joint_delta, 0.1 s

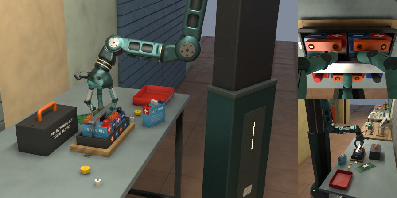R joints -41 0 97 31 -71 127, 307 269 901, 0 0 -100, 1 -100 0, 40, tips 0 -28 152, 25 14 152, -24 14 152. Torso joints 841. Base. Camera -842 1039 1450, 71 -62 -35, -66 -75 0

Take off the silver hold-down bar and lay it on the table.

R500500500500500500481t500511500i491495500m507496500 B500500500
